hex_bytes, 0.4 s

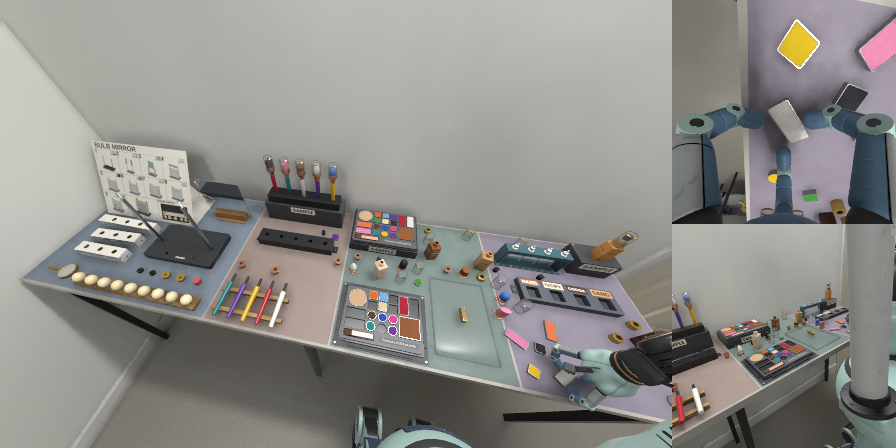R 606 700 83, 0 100 0, 55 0 84, 47, tips 0 -32 133, 27 16 133, -27 16 133. Base. Camera 713, 0 75 66, 100 0 0

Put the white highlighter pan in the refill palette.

7FD7FE85F800800800AA6800800800800800800800800800800800800
